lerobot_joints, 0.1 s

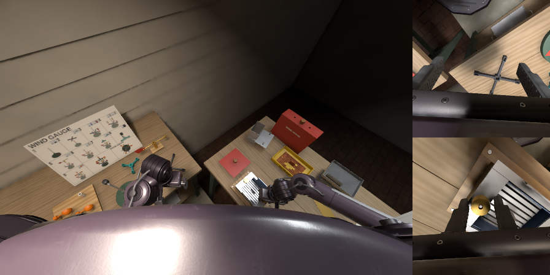R joints -8 62 -40 108 -49 -40 112, 246 -291 71, -1 0 -100, 19 98 0, 37. L joints -31 9 -16 135 -5 -103 23, 269 148 234, 0 0 -100, 0 100 0, 110. Torso joints 945. Base. Camera 121 -1 842, 54 1 -84, 1 -100 0
{"right_j1.pos": -8.2, "right_j2.pos": 61.7, "right_j3.pos": -40.1, "right_j4.pos": 107.7, "right_j5.pos": -49.4, "right_j6.pos": -40.4, "right_j7.pos": 112.0, "right_grip.pos": 34, "left_j1.pos": -31.2, "left_j2.pos": 8.5, "left_j3.pos": -16.0, "left_j4.pos": 135.2, "left_j5.pos": -5.3, "left_j6.pos": -103.1, "left_j7.pos": 23.1, "left_grip.pos": 100, "t1.pos": 945.1, "forward.pos": 0.0, "left.pos": 0.0, "turn_left.pos": 0.0}

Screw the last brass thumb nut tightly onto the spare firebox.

{"right_j1.pos": -4.4, "right_j2.pos": 63.9, "right_j3.pos": -45.7, "right_j4.pos": 108.2, "right_j5.pos": -47.3, "right_j6.pos": -39.1, "right_j7.pos": 84.7, "right_grip.pos": 34, "left_j1.pos": -31.3, "left_j2.pos": 8.5, "left_j3.pos": -16.0, "left_j4.pos": 135.2, "left_j5.pos": -5.2, "left_j6.pos": -103.1, "left_j7.pos": 23.1, "left_grip.pos": 100, "t1.pos": 945.1, "forward.pos": 0.1, "left.pos": 0.0, "turn_left.pos": 0.0}
